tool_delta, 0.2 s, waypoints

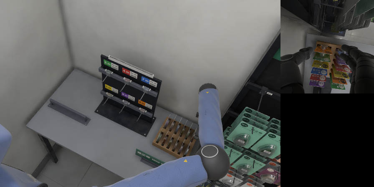R 460 1358 696, 9 99 -5, -34 -2 -94, 86, tips 0 -55 176, 15 53 178, -15 53 178. Base. Camera 1533, 6 82 56, 100 -8 0

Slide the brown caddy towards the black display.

R501500512500500500501t500500500i500500500m500500500 B500500500
